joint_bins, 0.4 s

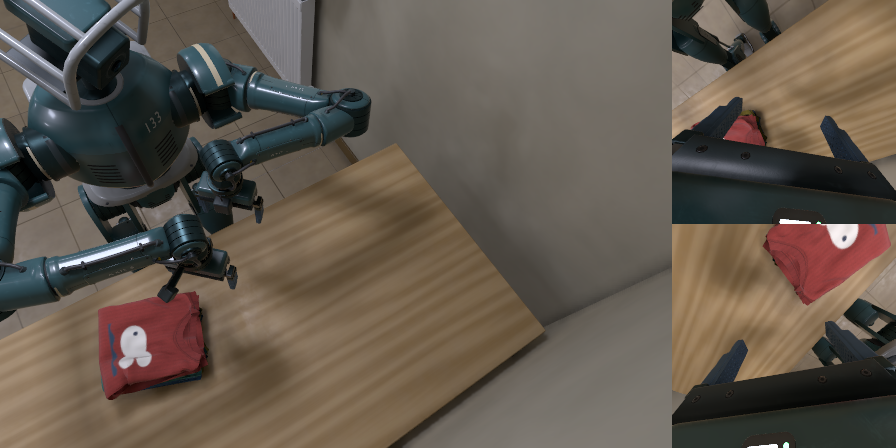R joints 110 14 -96 97 109 -87 -55, 400 6 1085, -1 -2 -100, -69 -72 2, 109. L joints 98 43 -79 134 107 -97 49, 291 126 1080, -1 -1 -100, 69 72 -1, 110. Torso joints 429. Base. Camera 771 1 2010, -32 30 -90, 54 84 8

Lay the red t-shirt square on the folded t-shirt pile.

128 128 128 128 128 128 128 254 129 129 128 129 129 128 128 255 128 128 128 128
